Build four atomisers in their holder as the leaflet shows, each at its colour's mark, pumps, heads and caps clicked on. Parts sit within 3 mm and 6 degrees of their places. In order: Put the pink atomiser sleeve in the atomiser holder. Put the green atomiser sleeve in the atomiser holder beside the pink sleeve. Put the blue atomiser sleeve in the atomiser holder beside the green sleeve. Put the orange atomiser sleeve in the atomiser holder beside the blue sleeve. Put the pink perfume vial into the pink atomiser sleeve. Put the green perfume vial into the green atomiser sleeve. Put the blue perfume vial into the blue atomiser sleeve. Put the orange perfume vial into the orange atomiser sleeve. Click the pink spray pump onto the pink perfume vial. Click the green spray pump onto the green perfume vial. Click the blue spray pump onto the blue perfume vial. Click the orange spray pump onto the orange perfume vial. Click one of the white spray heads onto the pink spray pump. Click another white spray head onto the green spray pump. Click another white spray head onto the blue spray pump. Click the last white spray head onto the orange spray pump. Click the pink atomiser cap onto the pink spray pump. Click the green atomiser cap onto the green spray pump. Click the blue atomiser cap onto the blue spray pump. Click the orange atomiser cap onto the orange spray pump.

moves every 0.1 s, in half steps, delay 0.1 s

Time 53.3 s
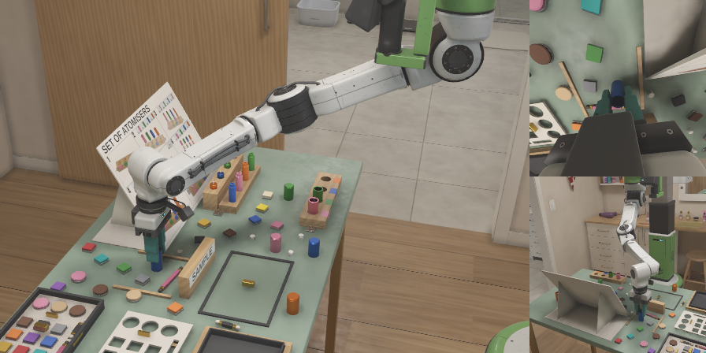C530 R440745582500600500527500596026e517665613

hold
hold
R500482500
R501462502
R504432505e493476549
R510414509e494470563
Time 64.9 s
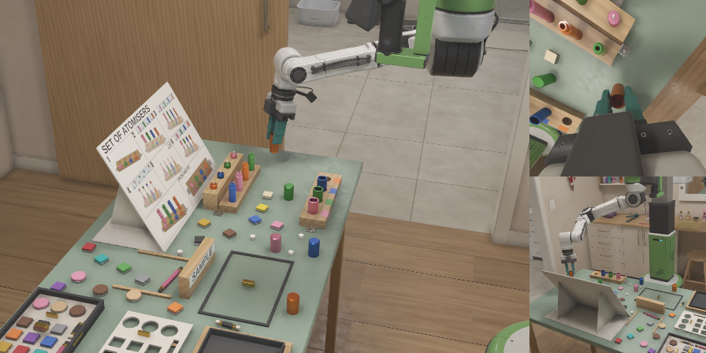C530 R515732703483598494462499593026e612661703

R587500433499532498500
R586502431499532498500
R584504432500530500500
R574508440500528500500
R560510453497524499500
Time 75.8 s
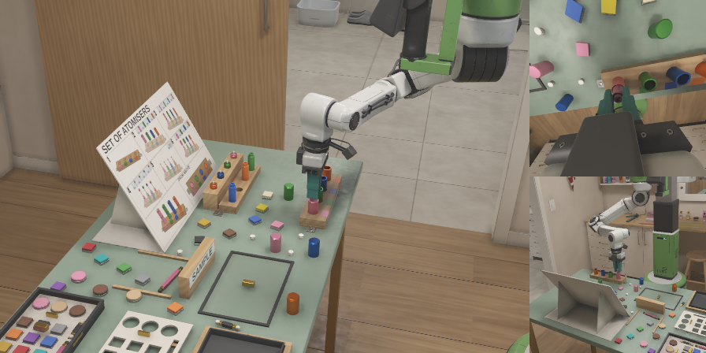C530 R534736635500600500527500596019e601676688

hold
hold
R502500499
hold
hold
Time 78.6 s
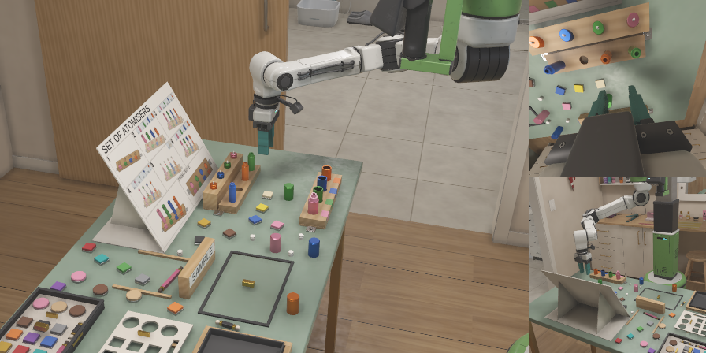C530 R501726683501600499527500596039e586659692

R453534568e455504482
R470546543e471512482
R488552518
R497544503
R501532502
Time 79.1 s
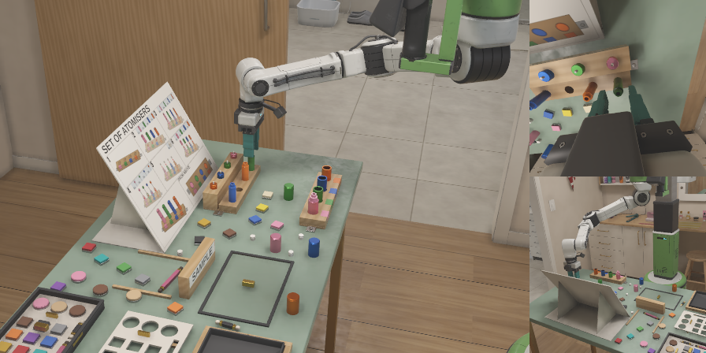C530 R494737693500600499527500596039e578662688

R500516500
hold
hold
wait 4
R502498499
hold
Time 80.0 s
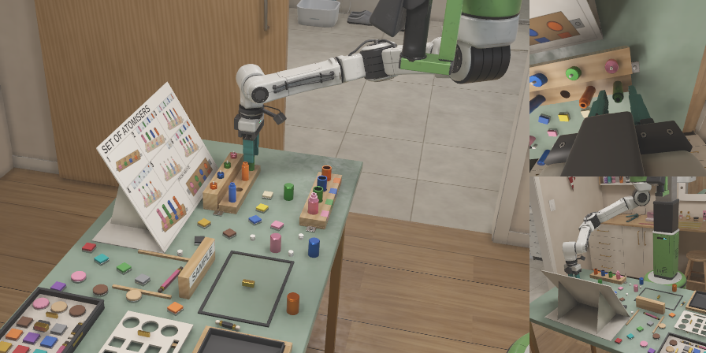C530 R494739693500600500527500596039e578663687

hold
hold
R500500500500500500462
hold
hold
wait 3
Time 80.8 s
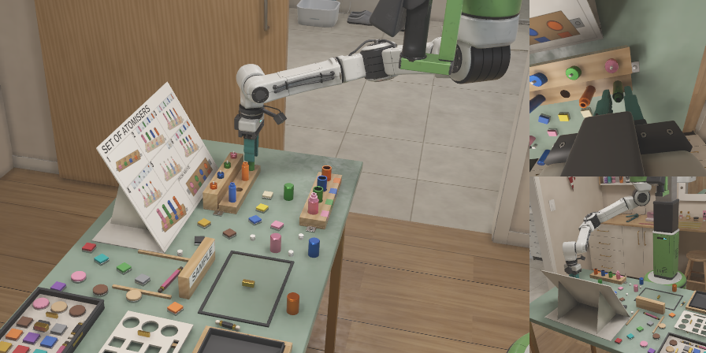C530 R494739693500600500527500596019e578663687

hold
hold
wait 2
R500482500
R504462498
R511442491
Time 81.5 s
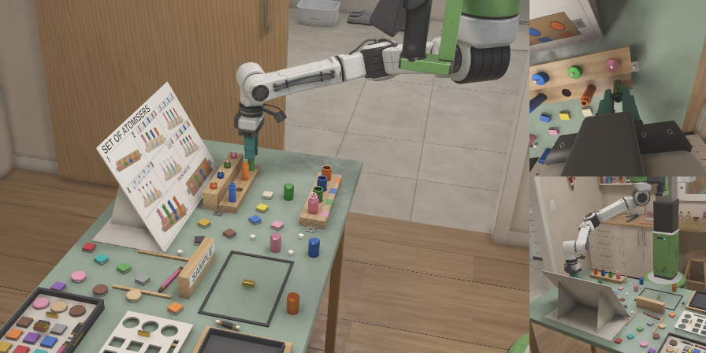C530 R495735693500600500527500596019e579662688

R523434477e529470522
R544442455e546476526
R564458436e562492524
R575472427e566504517
R578482423e561512511
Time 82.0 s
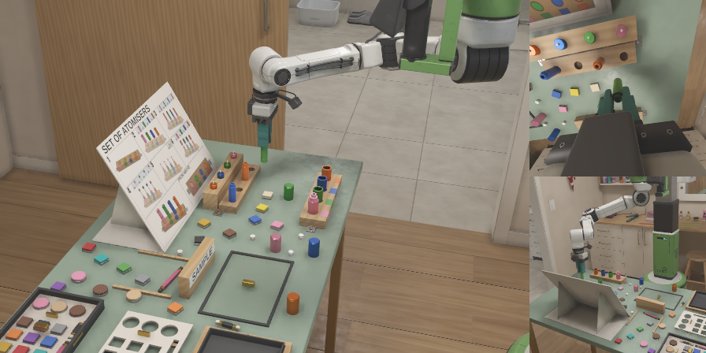C530 R507722680499600501527500596019e592658694

R579488421e558512508
R581490420e554514505
R579490421e549512503
R577492421e544514501
R570496429e536516498
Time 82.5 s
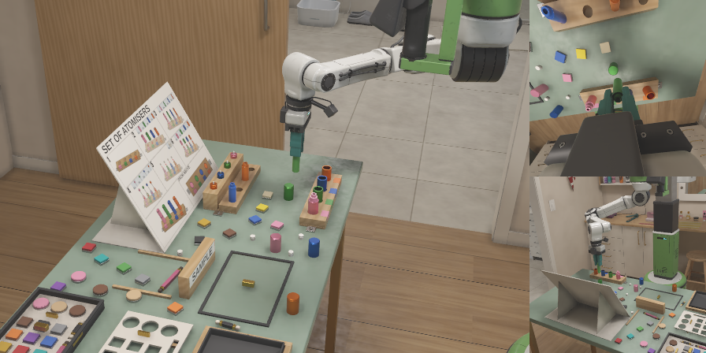C530 R528719659499600500527500596019e607662695

R558502443e529516496
R539510459
R522514475
R511510489
hold
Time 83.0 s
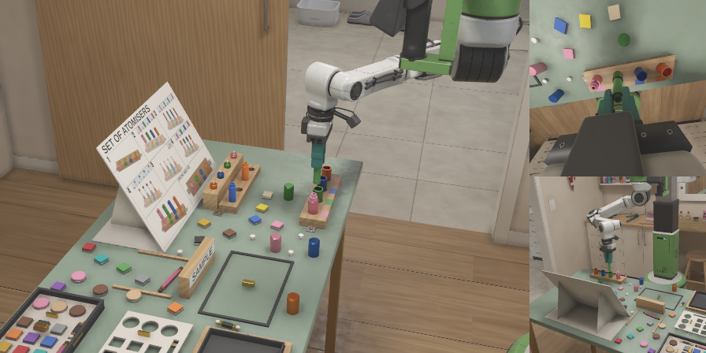C530 R538721650500600500527500596019e611665694

hold
hold
R504508498
R506518498
R506524498
R502526499
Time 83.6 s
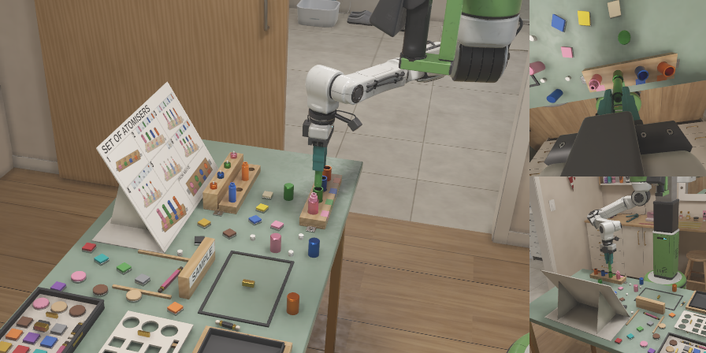C530 R539724650500600500527500596019e612667693

R500532500
R500536500
R500538500
R500538500
R500534500
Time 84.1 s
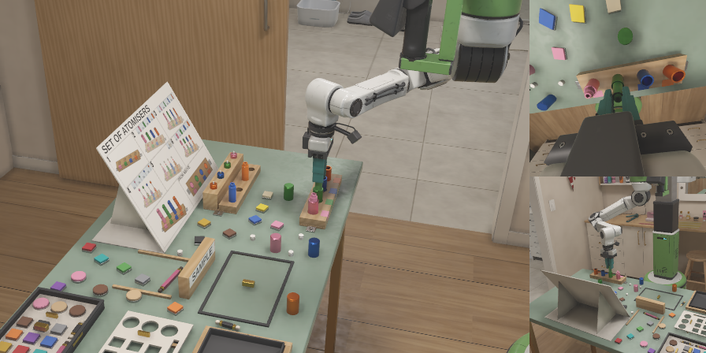C530 R539733650500600500527500596019e613672691

R500524500
R500512500
hold
hold
R502498499500500500514
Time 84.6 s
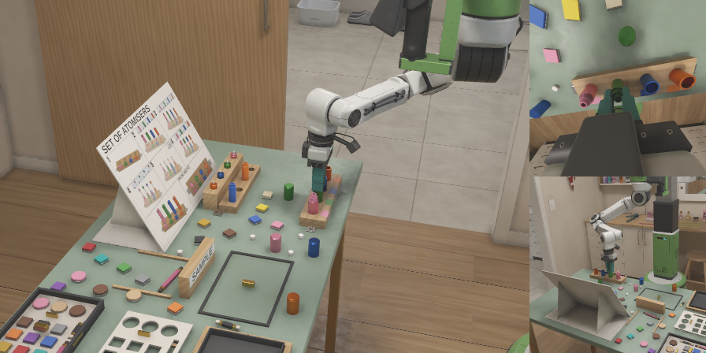C530 R539738650500600500527500596019e614673690

hold
R500500500
hold
hold
hold
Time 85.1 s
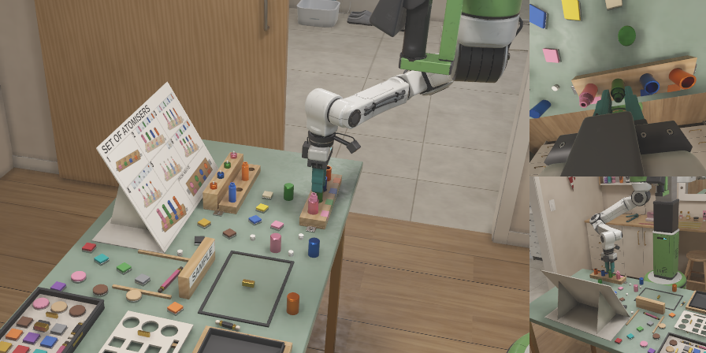C530 R539738650500600500527500596033e614673690

hold
hold
R500482500500500500506
R497466499
R487452499e481474512
R472446501
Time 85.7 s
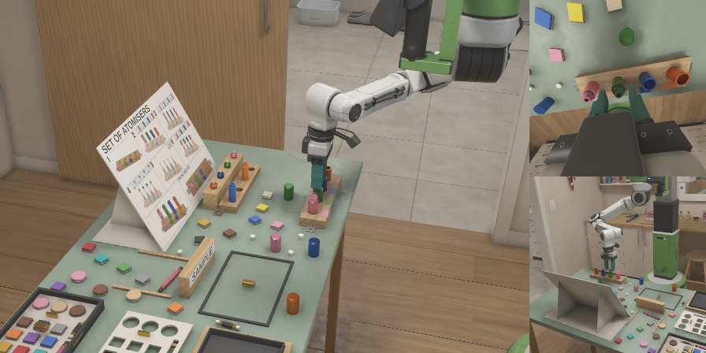C530 R537732649500600500527500596039e612670692

R444452500
R418468500
R402484500
R398496500e409488485
R395502499e409488480
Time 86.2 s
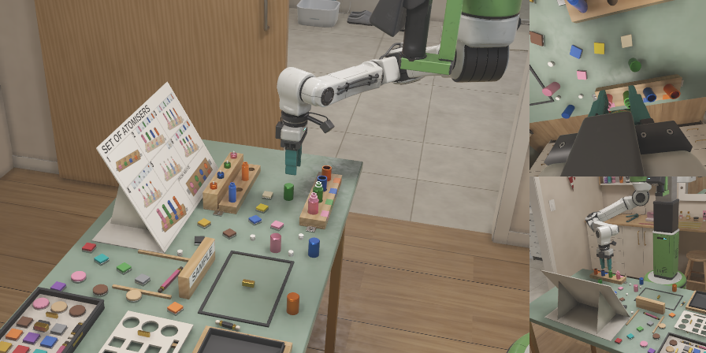C530 R516724650501600500527500596039e591666691

R394504502e413490474
R396506501e415490469
R399512502e420490465
R409526502e429498461
R425536502e442506460
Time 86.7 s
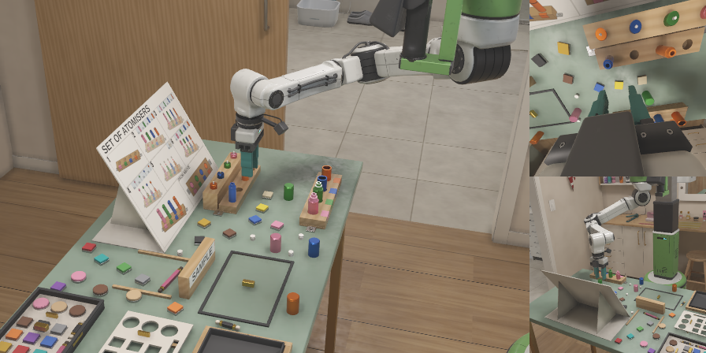C530 R489728650501600499527500596039e568664682

R452546501e465514469
R478550500e488520481
R496542502e500520489
R501530502e504514494
R501514502
